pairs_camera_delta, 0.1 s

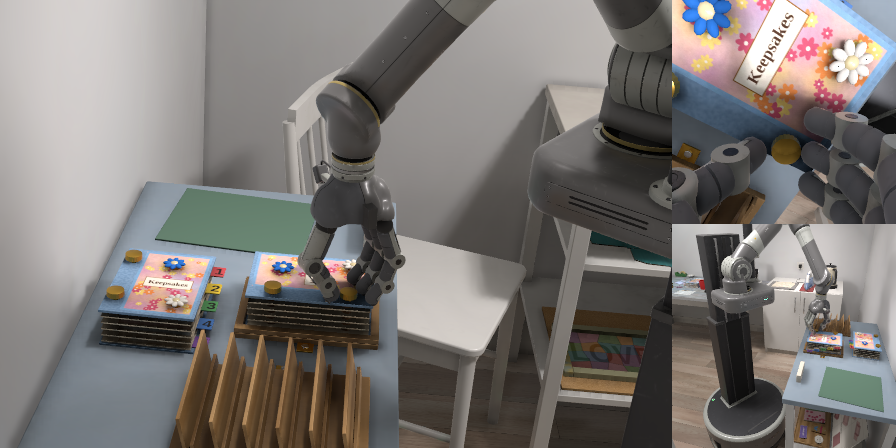R 17 86 1559, -3 88 47, 90 -17 39, 28, tips 0 -27 176, 30 24 178, 0 25 178, -30 25 178. Base. Camera 866, 7 -89 -45

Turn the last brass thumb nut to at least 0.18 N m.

position x=+0 y=+2 z=+1 rotation rx=-0.1 ry=+0.3 rz=+0.2 grip=-19 thumb thumb_x=+0 thumb_y=+5 thumb_z=+0 index index_x=+0 index_y=-4 index_z=+0 middle middle_x=+0 middle_y=-5 middle_z=+0 ring ring_x=+0 ring_y=-4 ring_z=+0 | base forward=+0 left=+0 turn_left=+0.0
